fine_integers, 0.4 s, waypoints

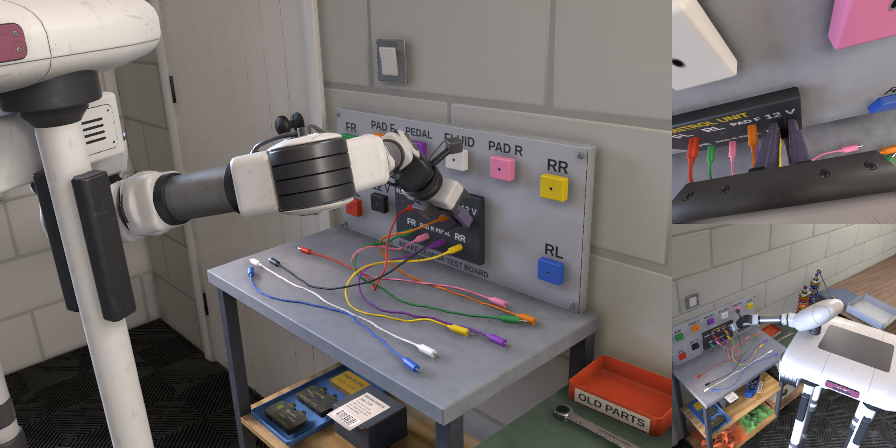R 787 -339 131, 66 -26 -71, -36 -93 0, 13. Camera -344 -784 572, 79 51 -34, 52 -85 -7
78673,-33896,13081,27310,-5047,11337,1346

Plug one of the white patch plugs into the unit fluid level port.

78351,-33787,13485,27327,-5049,11322,2413
